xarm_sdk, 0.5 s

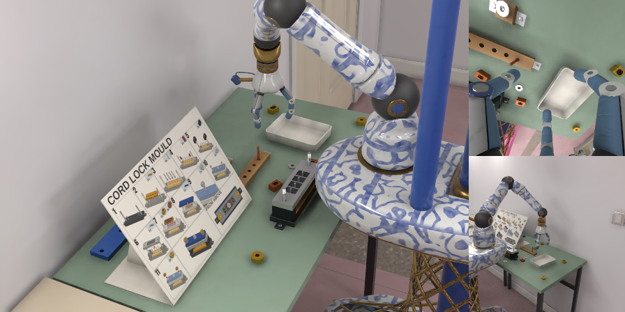R 461 -136 121, 1 0 -100, -11 -99 0, 97, tips 0 -56 147, 49 28 147, -49 28 147. Base. Camera -320 1435 1209, 41 -71 -57, -88 -47 -5
arm.set_servo_cartesian([460.8, -136.0, 120.6, -179.9, -0.4, -6.1])
arm.set_gripper_position(579)
arm.move_thumb(0.0, -56.3, 146.9)
arm.move_index(49.1, 28.3, 146.6)
arm.move_middle(-48.5, 28.3, 146.7)
base.move(0.0, 0.0, 0.0)

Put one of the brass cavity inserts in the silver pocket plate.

arm.set_servo_cartesian([463.3, -143.6, 124.7, -179.9, -0.4, -11.8])
arm.set_gripper_position(578)
arm.move_thumb(0.0, -56.9, 147.0)
arm.move_index(49.0, 28.8, 146.8)
arm.move_middle(-49.0, 28.6, 146.8)
